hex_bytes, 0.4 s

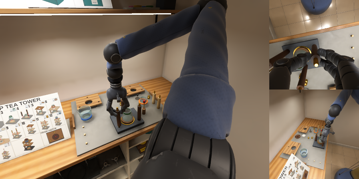R -99 506 552, 0 100 0, -98 -1 -21, 14, tips 0 -18 176, 15 18 177, -15 19 178. Base. Head -62 32. Camera 1483, 0 53 85, 100 0 0

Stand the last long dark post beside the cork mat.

7FF7FE8817F0801800FFF800800800800800800800800800800800800800800
